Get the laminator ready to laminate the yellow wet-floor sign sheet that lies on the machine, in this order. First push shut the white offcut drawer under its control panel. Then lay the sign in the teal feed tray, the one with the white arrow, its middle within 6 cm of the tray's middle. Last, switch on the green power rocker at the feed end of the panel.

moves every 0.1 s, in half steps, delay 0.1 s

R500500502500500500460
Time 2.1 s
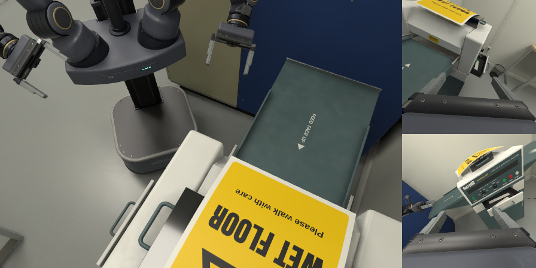C561 R393654384582534454442541429110e344580467 L512674404474544414404478518110e497583485

R502508498500500502460 L500500502
R505518493500498502460 L500498502
R511538484497494504500
R519560473495492507500
R526578466494492511460 L498500500
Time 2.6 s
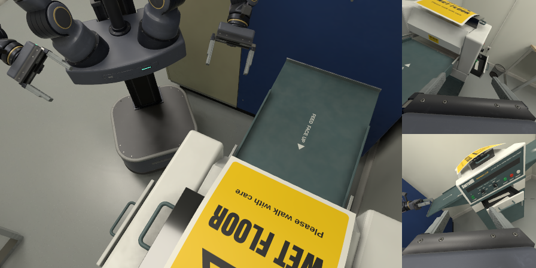C561 R395660381582536455443539427087e342580460 L512674404474544414404478518110e497583485

R528588462494490511460
R529592460494490513460
R529594460494490513460
R528588462494490513463
R529592460494490513500
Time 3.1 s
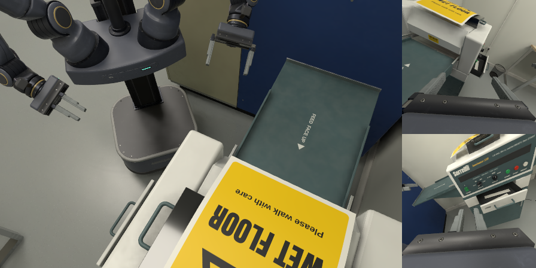C561 R404687369582543462447528420008e336590417 L512674404474544414404478518110e497583485

R531592460494490513500
R530592462494490511500
R528590462494490513500
R526588462494490513500
R529590460494490513500
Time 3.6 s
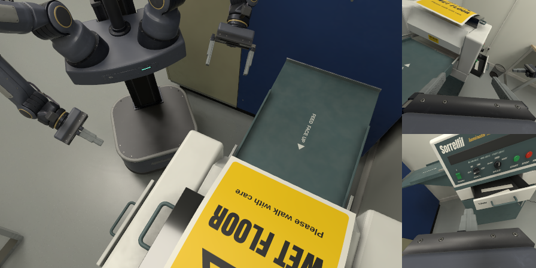C561 R412712358580551467453517413000e341609391 L512674404474544414404478518110e497583486

R529592460494490513500
R529590460494490513500
R531588460494490511500
R532588463494490511500
R532590463494490513500
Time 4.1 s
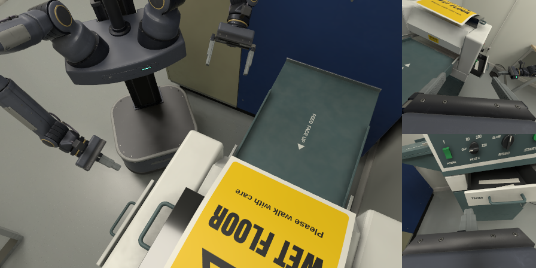C561 R421737347577558472461508408000e352630376 L512674404474544414404478518110e497583486

R536580465494490513500
R542572466494492511500
R536554476494494509500
R527536484497496508500
R515518492
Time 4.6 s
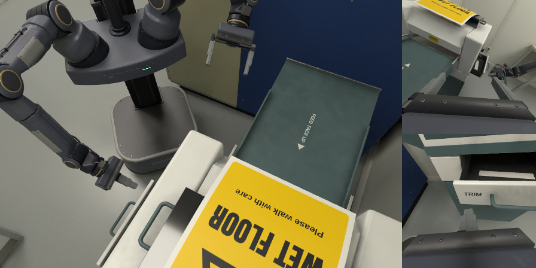C561 R430755339573564475468500405000e363645371 L512674404474544414404478518110e497583486

hold
hold
R498498500
hold
R502498500
R511498496
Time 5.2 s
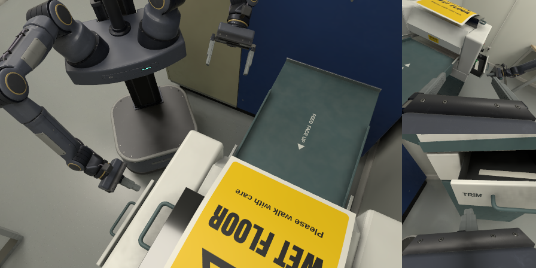C561 R431756338572564475468500405000e364646370 L512674404474544414404478518110e497583486

R524498488
R535500481
R542498476
R547498473
R555498470
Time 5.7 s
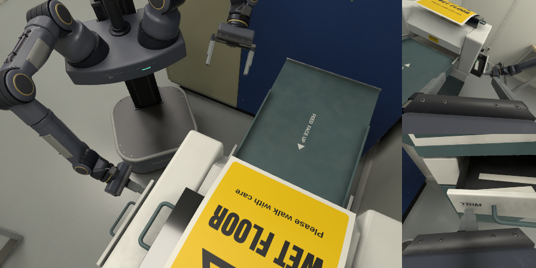C561 R438756334572564475468500405000e369647370 L512674404474544414404478518110e497583486

R562498468
R564498466
R564498466
R560498469
R547498475
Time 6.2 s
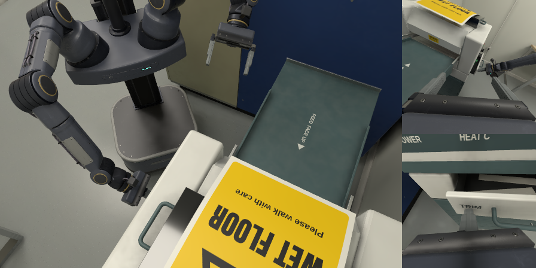C561 R456756325572565475468500405000e386653372 L512674404474544414404478518110e497583486

R533498483
R527498486
R520498489
R511498494
hold
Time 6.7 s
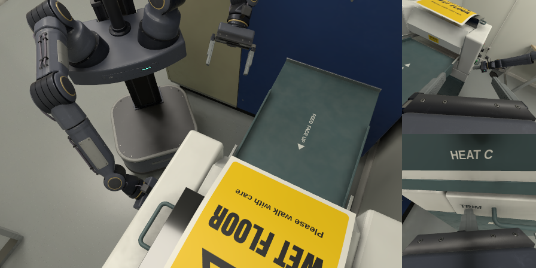C561 R465756320572564475468500405000e393656373 L512674404474544414404478518110e497583486

hold
R493496503 L502496490499498504460
R489494506 L508494475498494510460
R482490511 L515494456499490520460
R475486518 L522492441500488526460
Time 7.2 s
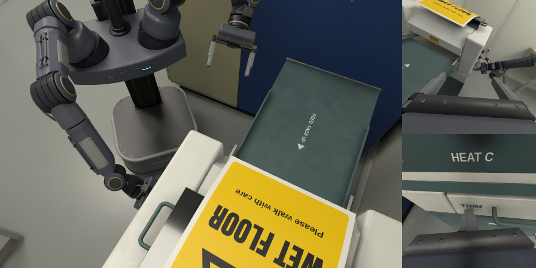C561 R463755321572564475468500405000e390655373 L513674400474542413405473515099e500584483

R466482525 L526488427499484532469
R461478530500502500500e459466493 L527488423497482534500
R460470534500504500500e454458497 L529488420497482534500
R464462537500504498500e452458498 L531488422499482534500
R471456540500504498500e461452504 L529486424499482534500
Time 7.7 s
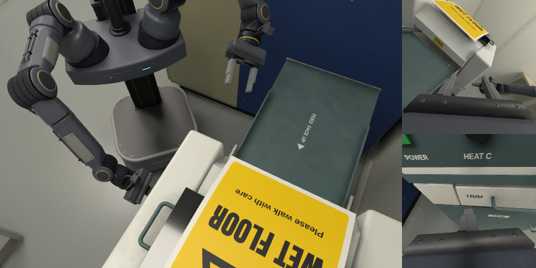C561 R454749328572564474465500406000e378645372 L521671380475533409416446503060e509590472

R481450540500504500500 L529486420496482536500
R496446538500506500500 L531488420497482534500
R507446534500506500500 L533490422497482534500
R515446531500506500500 L531488424499482534500
R522446528500506498500 L531488422499480534500
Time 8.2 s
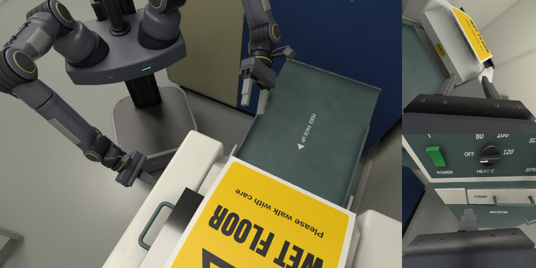C561 R452737337571564470461500408000e376632375 L529669360480525405436424494060e515596463

R524446526498506498500 L533488422499480534500
R524446524498508500500 L533490422497482534500
R523448522500508500500 L533488422497482534500
R523452522500506498500 L531488422499482534500
R517460519500504498500 L528488426499482532500
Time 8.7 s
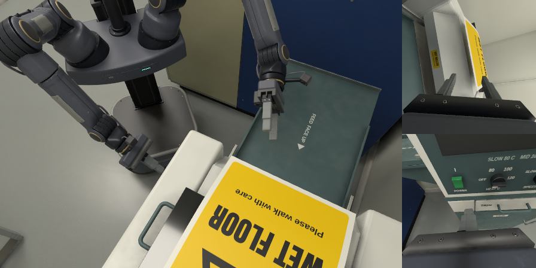C561 R459722344569563465455500411000e386615385 L539666336490518402469406486060e520607449

R514468514500504500500 L527490433497484528500
R509476509 L522492451498488522500
R507484509500502500500 L513494470500492514500
L504496487499496506500
hold
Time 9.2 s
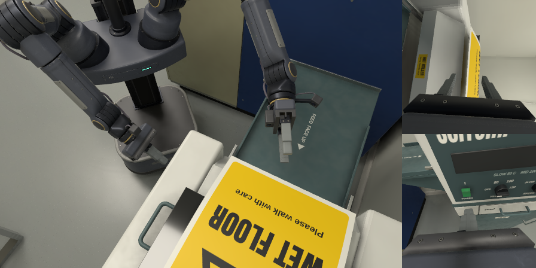C561 R462715347568563463452500412000e389610390 L544665322496515401491402485060e521613442

L500498502500498500500
hold
hold
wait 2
R498498502 L495496503
hold
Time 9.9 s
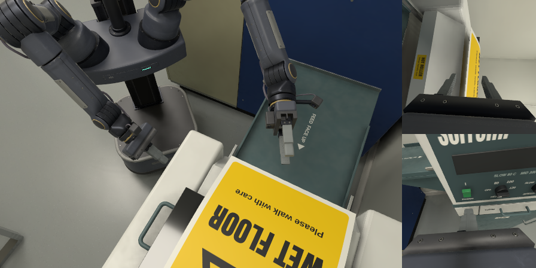C561 R462715346568563463452500412000e389610389 L545665322497515401491401485060e520613442

L495496503
R498498502
hold
hold
R498498502 L498500488
L499502469
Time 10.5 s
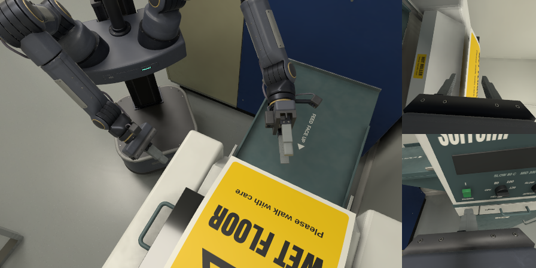C561 R462715347568563463452500412000e389610389 L545664322497515401491402485060e520614441

L499506453
L501508443
R498498502 L502510439
L502508439
L502506450
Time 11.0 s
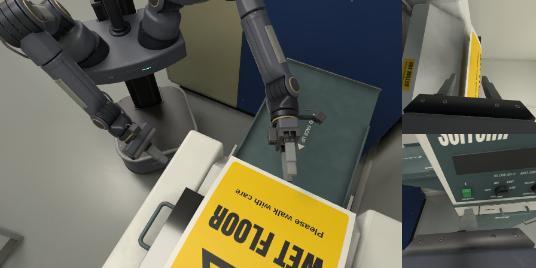C561 R462715347568563463452500412000e389610390 L545667308497515401491402485060e519624430

L500504464
L499500482
hold
L497500491498500500460
R498500500 L497500491498500500460
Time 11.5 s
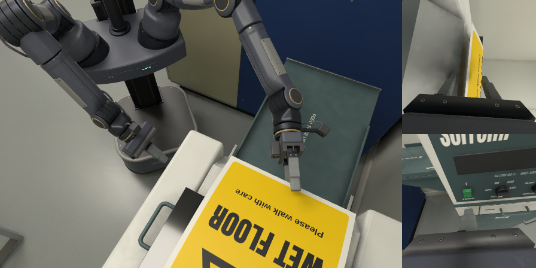C561 R462715347568563463452500412000e389610390 L546668303497516401492402484060e517628426

L497500491496500499460
L497498495496500499460
L498496500498498500463
R498496502 L499496504
hold
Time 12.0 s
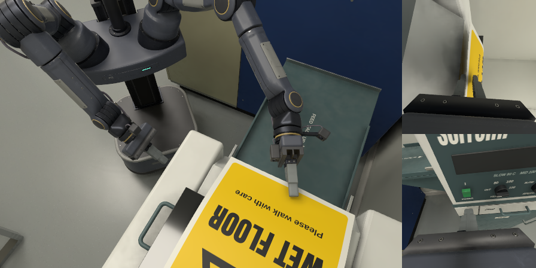C561 R462715347568563463452500412000e389610390 L546668301497516401492402485002e517629425

hold
hold
hold
hold
hold
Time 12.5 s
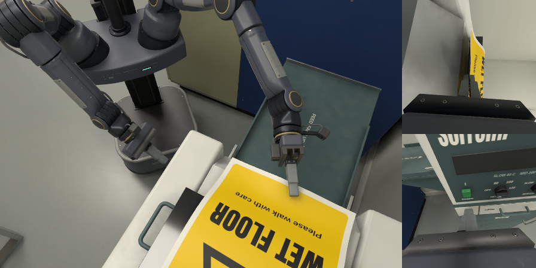C561 R462715346568563463452500412000e389610389 L546668301498515401492401485002e517629425

R498500502
hold
L497498504
hold
hold
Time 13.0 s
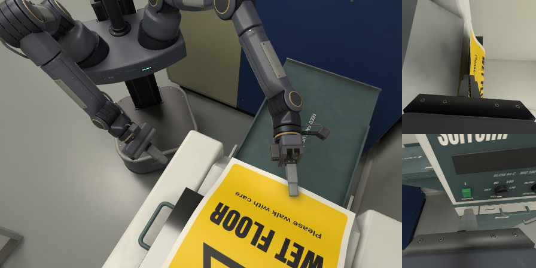C561 R462715347568563463452500412000e389610389 L546668301497515401492401485002e517629425

R500498502
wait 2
R498498502
L501496508500500498500
L507496521
L518492541503500496500
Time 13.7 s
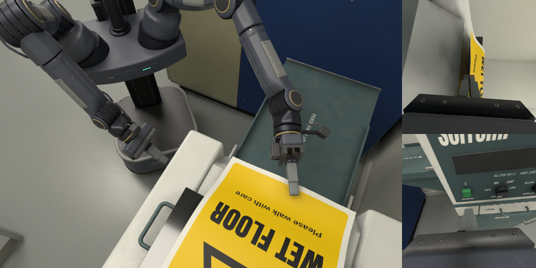C561 R462715347568563463452500412000e389610390 L547668303498515401491402485002e518628427

L528490567507500497500
L539490587509500495500
L543494596509498493500
L543498596511498494500e506456550
L543502596511500496500e503462545
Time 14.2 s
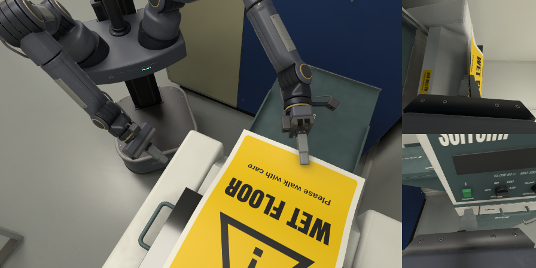C561 R462715347568563463452500412000e389610390 L557667325500523403487403477002e521615441

L547506599511500494500
L545512596511500494500
L545518596511500494500
L545522594513500494500
L547526595513500492500
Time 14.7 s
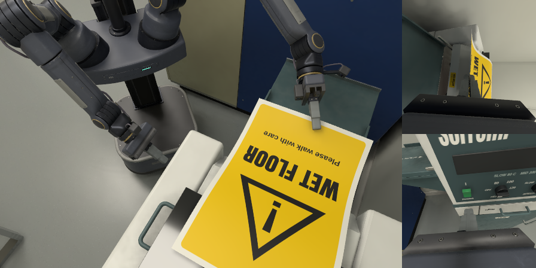C561 R462715347568563463452500412000e389610389 L570671351502533406482407467002e523608453

L546526593513500492500
L547530595513500492500
L546532593511500494500
L544534588511500494500
L545536586511500494500
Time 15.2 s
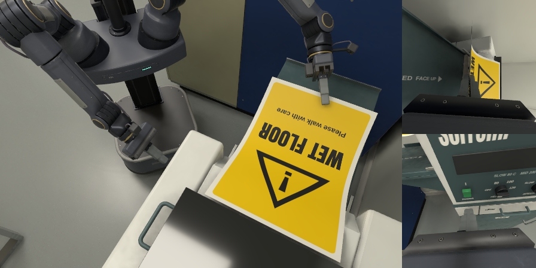C561 R462715347568563463452500412000e389610389 L584680375504543410477413457002e526608460

L543540584511500494500
L540544579509500495500
L537546573507500495500
L537550573507500495500
L535554571507500497500
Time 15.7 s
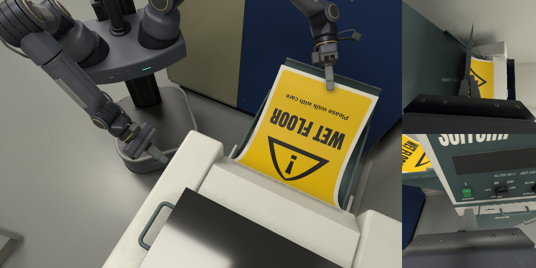C561 R462715347568563463452500412000e389610389 L594691394506549413473417451002e530613464

L534554568507500497500
L531548562505500497500
L525538549503500496500
L520532542502498498500
L518530537502498498500
